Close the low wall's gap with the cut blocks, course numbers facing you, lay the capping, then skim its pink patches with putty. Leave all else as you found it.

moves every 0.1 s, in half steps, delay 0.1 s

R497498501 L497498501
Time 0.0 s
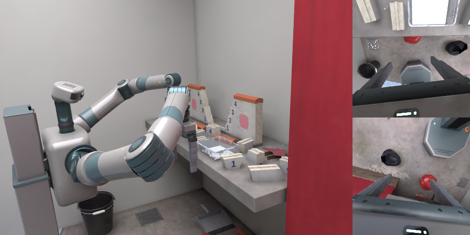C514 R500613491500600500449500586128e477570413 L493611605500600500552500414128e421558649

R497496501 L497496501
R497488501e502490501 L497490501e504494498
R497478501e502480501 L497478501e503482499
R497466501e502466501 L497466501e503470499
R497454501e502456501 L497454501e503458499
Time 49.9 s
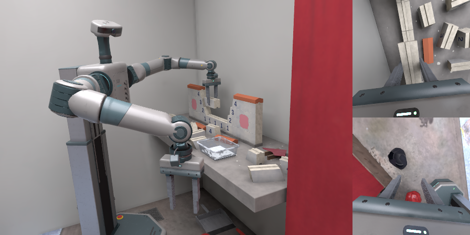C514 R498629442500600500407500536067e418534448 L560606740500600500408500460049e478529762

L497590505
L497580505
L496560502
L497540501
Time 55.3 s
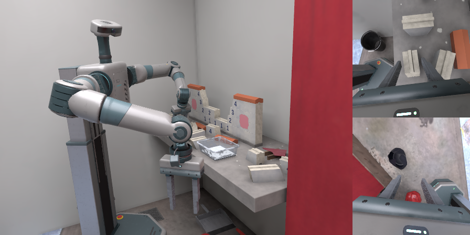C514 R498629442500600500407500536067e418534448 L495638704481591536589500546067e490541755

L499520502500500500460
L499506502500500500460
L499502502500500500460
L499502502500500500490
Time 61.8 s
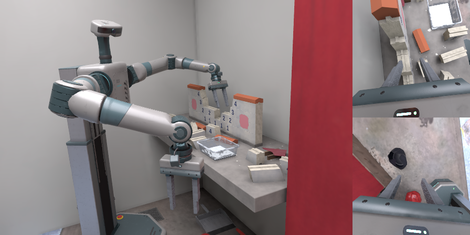C514 R498629442500600500407500536067e417534448 L570603690516592463408500462057e487527756

L362522404514550497500
L372538392519568493500
L386550381522584490500e564484446
L399558375527600491500e593476416
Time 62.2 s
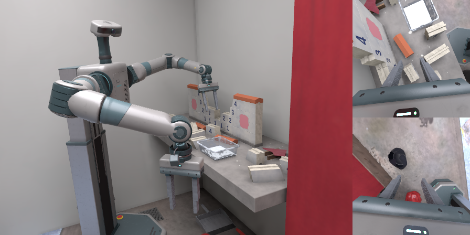C514 R498629442500600500407500536067e418534448 L550606675509594467401505487057e484526758

L411564371530610490500e614476390
L416568370531616489500e625478361
L422568368531618489500
L427566372529616488500
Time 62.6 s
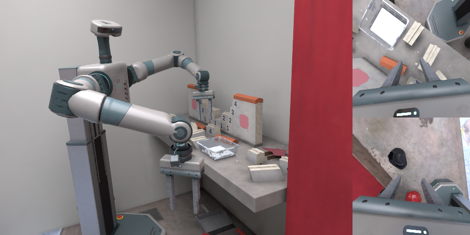C514 R498629442500600500407500536067e418534448 L537616656499598481410508543057e499522744

L433562380529610488500
L445552404524590489500
L459538430517566492500e558502378
L474522458509540496500
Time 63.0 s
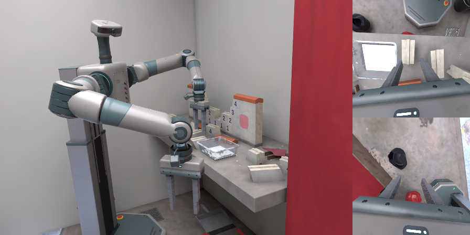C514 R498629441500600500407500536067e417534448 L527625638499600497447502585057e516521719

L486510482504520498500
L494502494
hold
hold
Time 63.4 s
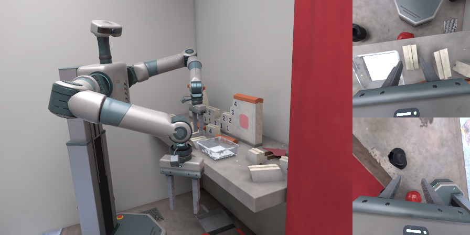C514 R498629442500600500407500536067e417534448 L525627634500600500459500591057e520521710

hold
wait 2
L500498504
hold
hold
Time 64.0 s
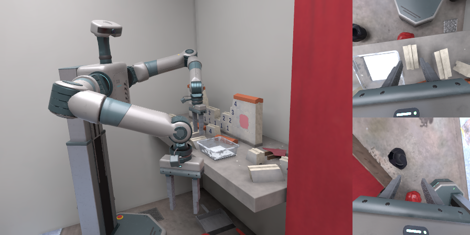C514 R498629441500600500407500536067e417534448 L525627634500600500459500591057e520521709

hold
hold
L499514502
L499530502
L499554502
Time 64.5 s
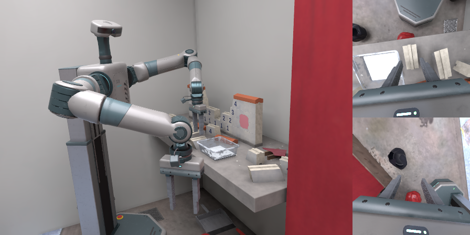C514 R498629441500600500407500536067e417534448 L526628634500600500459500591057e520521710

L499572502
L499570502
L499560502e511538483
L499538502
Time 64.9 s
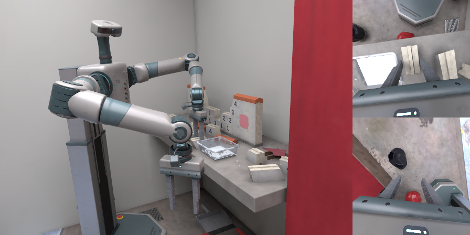C514 R498629441500600500407500536067e417534448 L526638634500600500459500591057e522528708

L499518502500500500460
L499506502500500500460
L499500502500500500460
L498500503500500500490
L498500503500500500490
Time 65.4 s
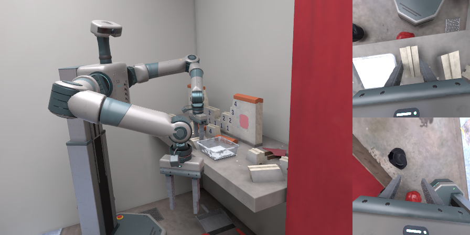C514 R498629441500600500407500536067e417534448 L526641634500600500459500591049e523530707

L498500503500500500490
L498496503
L499480502
L500456504
L505414510500494500500
L512380526500486500500e473426540
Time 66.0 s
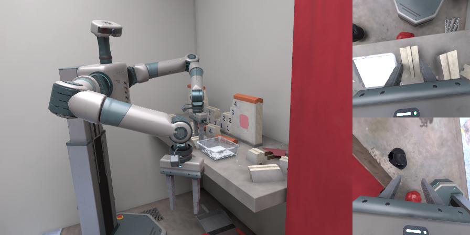C514 R498629442500600500407500536067e417534448 L526638634500600500459500591049e522529707

L529368559500468500500e456422569
L549378592500450500500e442434596
L569404623500434500500e434456610
L581426643500422500500
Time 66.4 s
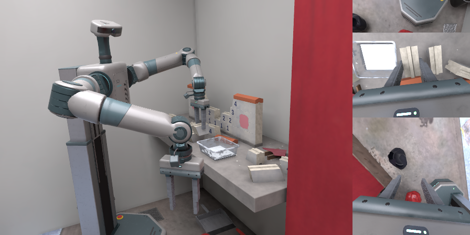C514 R498629441500600500407500536067e417534448 L531620643500600500444500583049e517518717

L586440653500416500500
L587446656500414500500
L588448657501414498500e438516588
L587450658501414498500e443520575
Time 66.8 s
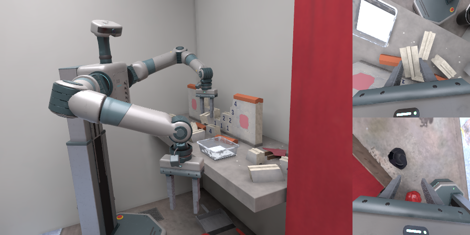C514 R498629442500600500407500536067e417534448 L544610665499600499414500551049e505516734

L587450658503414499500
L587452658503414499500
L587450658503412499500
L587452656501414498500
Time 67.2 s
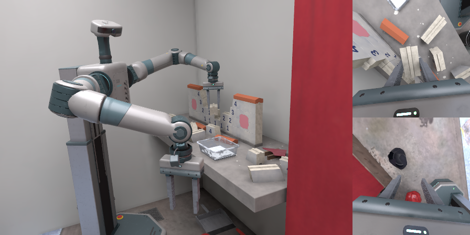C514 R498629442500600500407500536067e417534448 L557603689500600500400500508049e497518745

L579460641501422498500
L567476622501434498500e500498500
L547502584501454498500e509504494
L528522550503472499500
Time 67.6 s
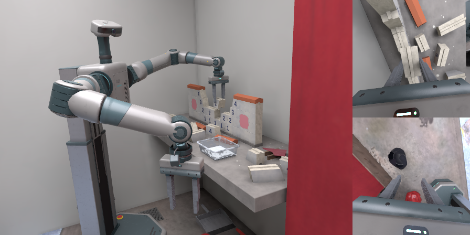C514 R498629442500600500407500536067e417534448 L569598710500600499405499468049e493519749

L511526524
hold
hold
L499500502
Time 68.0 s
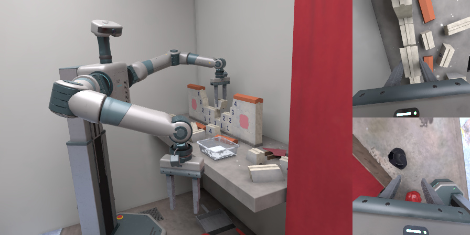C514 R498629442500600500407500536067e417534448 L571602715500600500408500460049e494520748

hold
hold
L497516501498500499500
L496536500
L494564501
